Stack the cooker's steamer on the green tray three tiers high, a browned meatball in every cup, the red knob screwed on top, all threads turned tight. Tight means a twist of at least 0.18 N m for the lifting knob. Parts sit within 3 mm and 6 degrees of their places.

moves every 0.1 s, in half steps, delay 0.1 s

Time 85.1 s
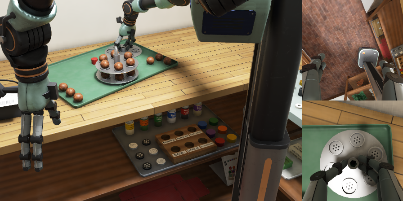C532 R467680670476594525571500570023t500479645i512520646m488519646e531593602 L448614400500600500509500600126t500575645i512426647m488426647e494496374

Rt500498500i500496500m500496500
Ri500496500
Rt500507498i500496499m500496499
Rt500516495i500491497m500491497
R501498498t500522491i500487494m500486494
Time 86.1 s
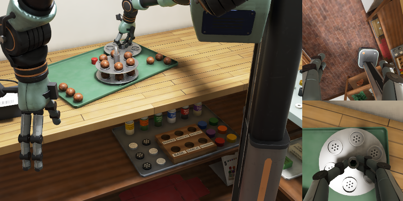C532 R467672669476594525572500570015t500483645i512516646m488515646e541590606 L447614400500600500509500600126t500575645i512426647m488426647e494496374

R500402438500508500500
R497416420500510500500i500484494m500487495
R497428410500512500500
R496442402497514501500
R498446396497514501500
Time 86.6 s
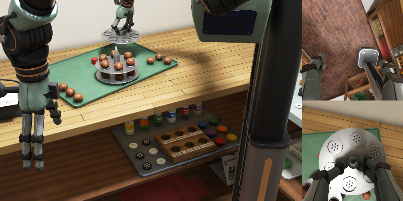C532 R467653654478594527577499564015t500483645i512516646m488514646e553578614 L448614400500600500509500600126t500575645i512426647m488426647e494496374

R499452392500516500500
R499458392500516500500
R497466391499516502500
R497472394497516501500
R497486394498516499500
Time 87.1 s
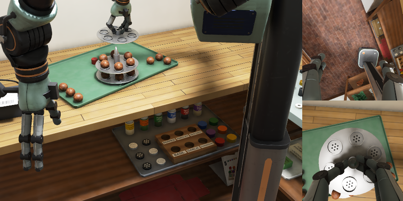C532 R466641623482594530586500552015t500483645i512516646m488514646e555579613 L448614400500600500509500600126t500575645i512426647m488426647e494496374

R496500402500514500500
R499518432500510500500
R500528467
R503522488
hold
